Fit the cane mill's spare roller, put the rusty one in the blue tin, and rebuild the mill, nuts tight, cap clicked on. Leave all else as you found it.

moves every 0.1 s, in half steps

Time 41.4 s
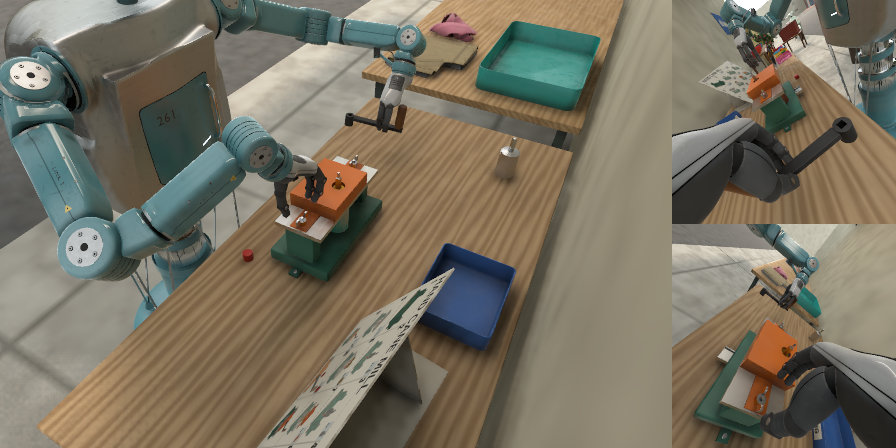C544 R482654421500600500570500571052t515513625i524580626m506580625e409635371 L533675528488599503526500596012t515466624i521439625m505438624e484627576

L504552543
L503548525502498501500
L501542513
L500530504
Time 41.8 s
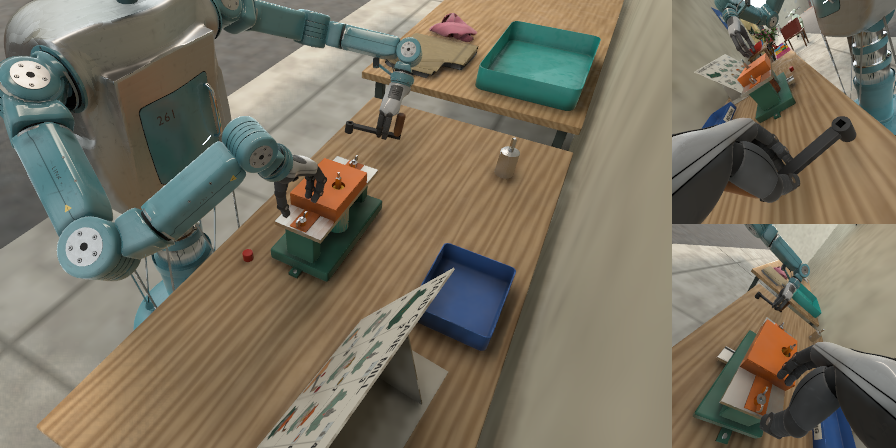C544 R482654421500600500570500571052t515513625i524580626m506580625e409635371 L534686535487599504525500597012t516466624i521439625m505439624e483629576

L500512500
hold
L500498500
hold
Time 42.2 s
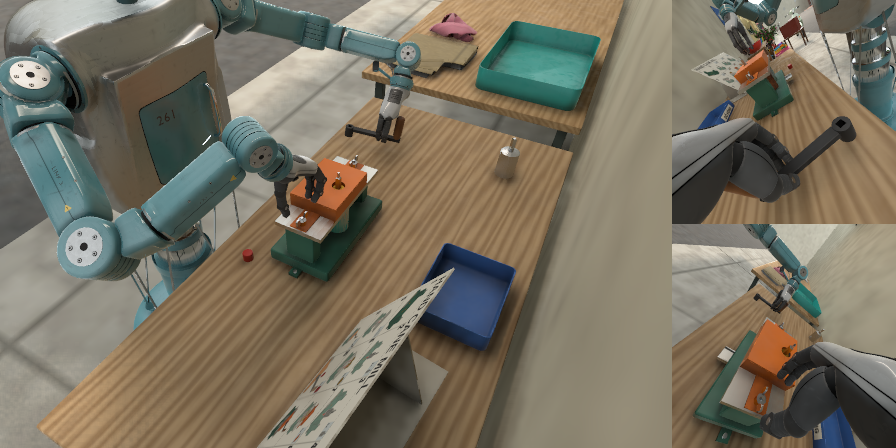C544 R482654421500600500570500571052t515513625i524580626m506580625e409635371 L534688535487599504525499597012t516466624i521439625m505439624e483630576

L502508501
L504524502499498502500
L504532502501498503500
L504528502
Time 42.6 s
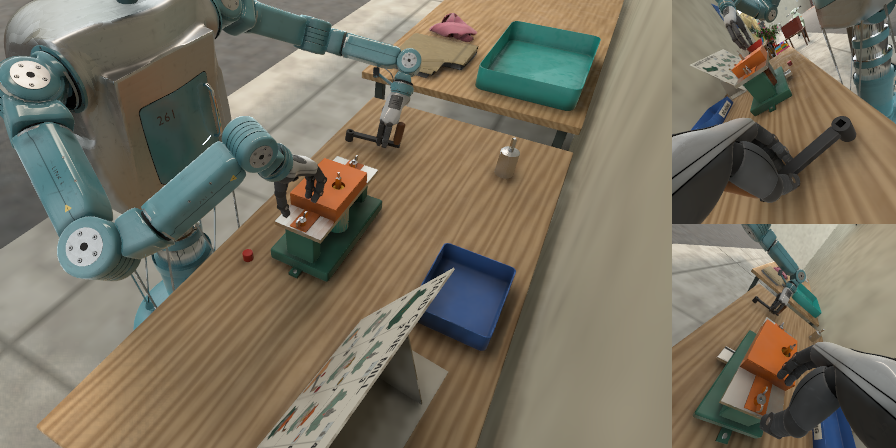C544 R482654421500600500570500571052t515513625i524580626m506580625e409635371 L534692535486599504524500597012t516466624i521439625m505439624e484632573

L502520501
L500514500
L500508500
L500502500
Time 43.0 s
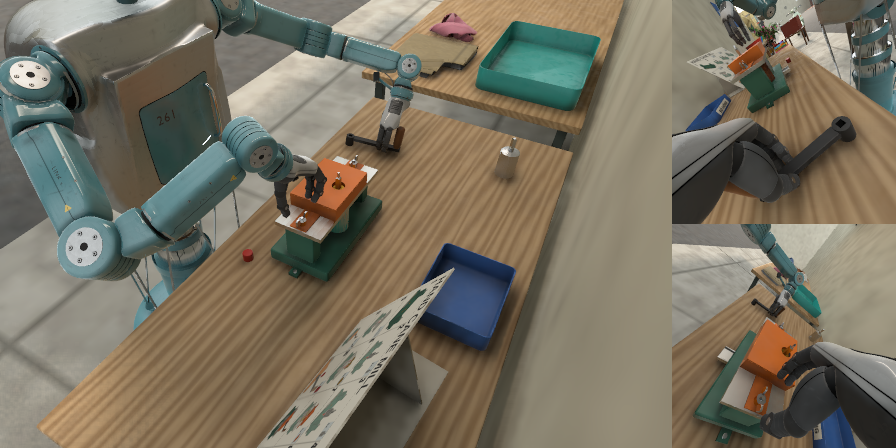C544 R482654421500600500570500571052t515513625i524580626m506580625e409635371 L535696535486599504524499597012t516466624i521439625m505439624e484634572

hold
Lm500508497
hold
L500500500t501487495i499509497m500504498
L500498500t500501500i500501500m500500499
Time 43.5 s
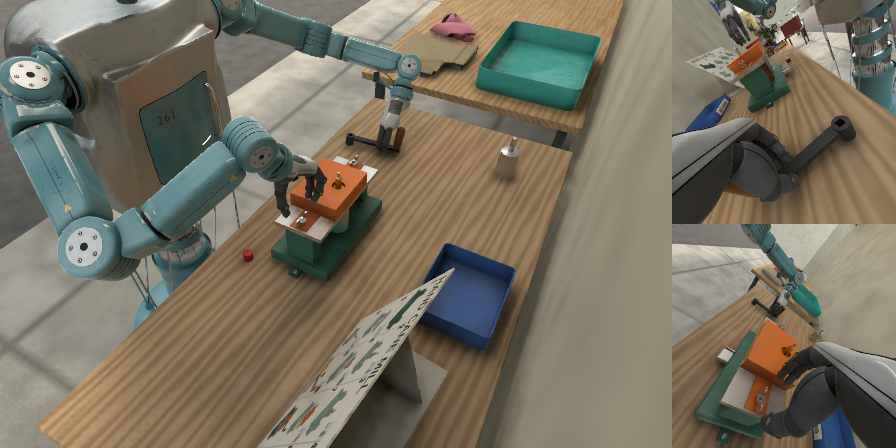C544 R482654421500600500570500571052t515513625i524580626m506580625e409635371 L535696535486599504524499597012t516466624i521439625m504438624e484634572

Li500499500m500499500
Lt500501500i500498500m500498500
Lt500501500i500498500m500498500
Lt500502500i500497500m500497500
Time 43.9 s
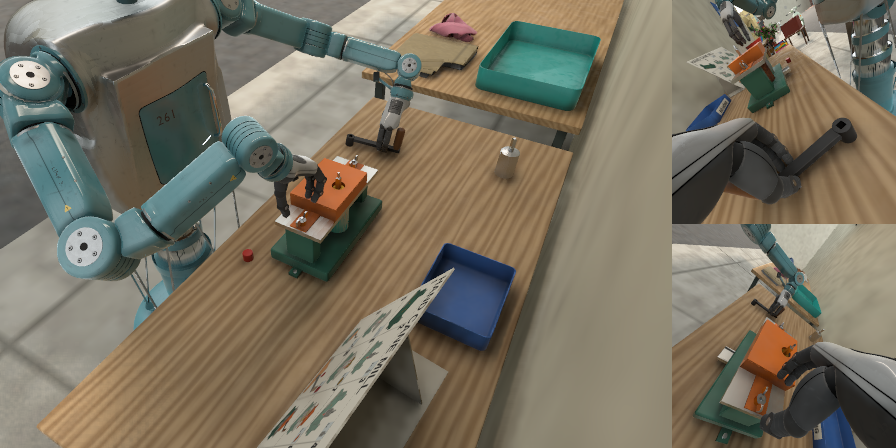C544 R482654421500600500570500571052t515513625i524580626m506580625e409635371 L535696535486599504524499597017t515469624i521437625m504436624e484634572

Lt500510500i500491500m500491501
L500498500t500515500i500486500m500485501
L500480500t500515500i500487500m500486501
L500452500t500509500i500492500m500492500
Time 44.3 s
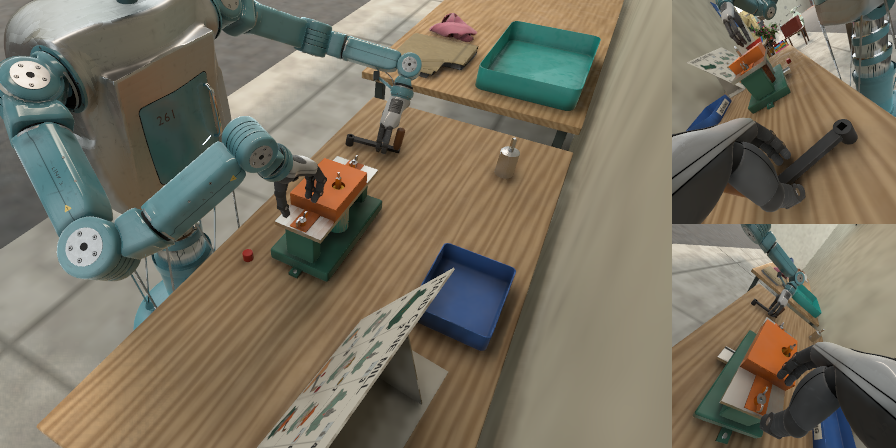C544 R482654421500600500570500571052t515513625i524580626m506580625e409635371 L535694535486599504524499597044t515483624i521424625m504422625e484633572

L500430500i500496500
L500418500
L500420500
L500430500
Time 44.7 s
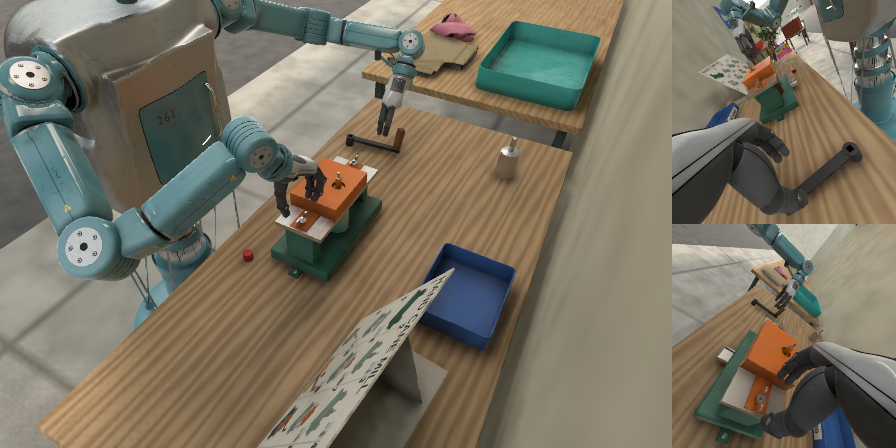C544 R482654421500600500570500571052t515513625i524580626m506580625e409635371 L535680535486599505524499597051t515487624i521420625m504420625e484627577

L500452500
L500478500
hold
hold
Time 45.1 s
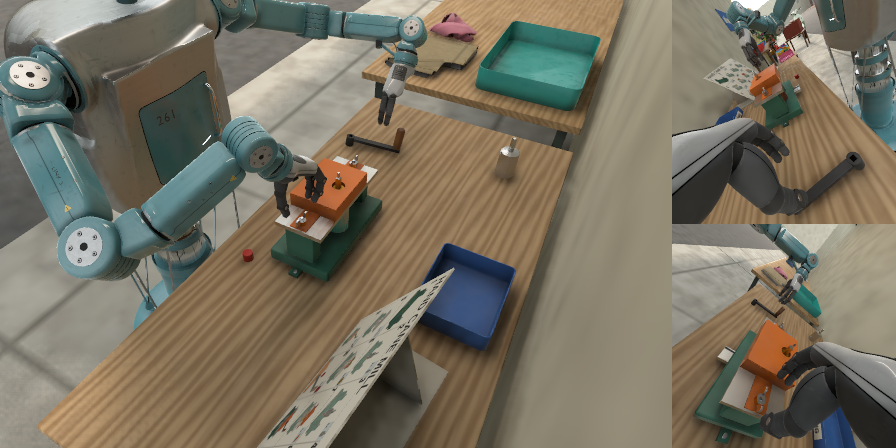C544 R482654421500600500570500571052t515513625i524580626m506580625e409635371 L535671535486599504524499597052t515487624i521420625m504420625e484625578

hold
Lt500501501i500498501m500501500
Lt500506501i499492501m500510497
Lt500515501i497484501m501529480
Lt500521499i495480499m502534461
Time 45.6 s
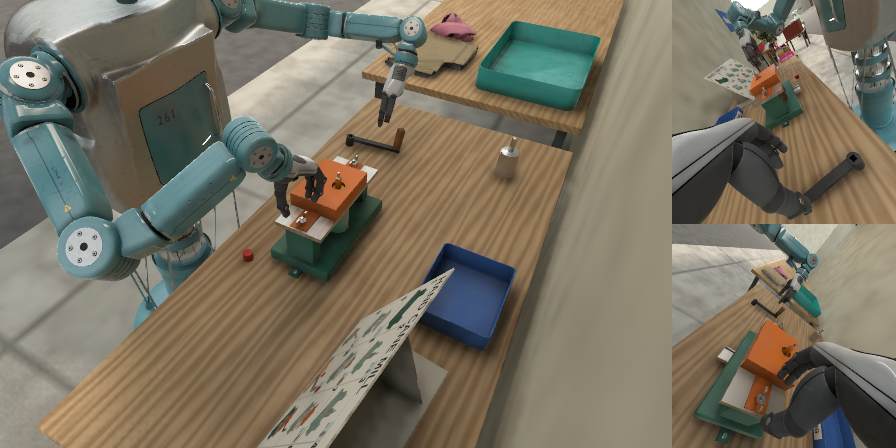C544 R482654421500600500570500571052t515513625i524580626m506580625e409635371 L535671535486599504524499597058t515497625i519406627m505442612e484625578

Lt500519498i495484497m501523457
Lm501508475
hold
Lm500500495
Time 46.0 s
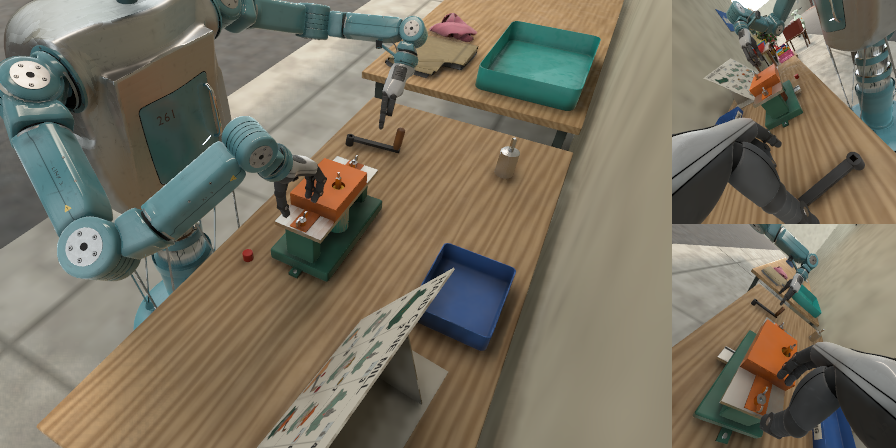C544 R482654421500600500570500571052t515513625i524580626m506580625e409635371 L535671535486599504524499597071t515512623i515395624m506457578e484625578

Lm500500496
hold
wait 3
Rt500498500i499503500m500497499
Rt500491501i497510501m499483491
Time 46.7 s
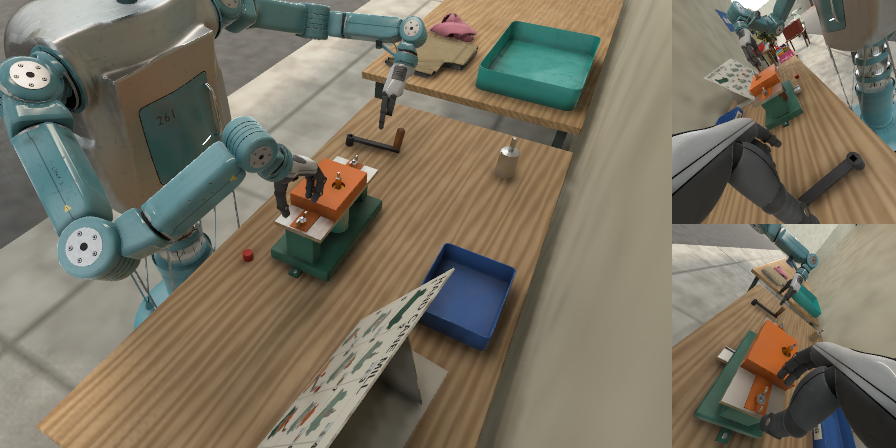C544 R482654421500600500570500571052t515513625i524581626m506580625e409635371 L535671535486599504524499597071t515512623i515395624m506457574e484625578

Rt500483500i494518500m499471475
Rt500479499i494519499m500470459
Rt501483498i498514498m499483464
Ri498508498m500493480
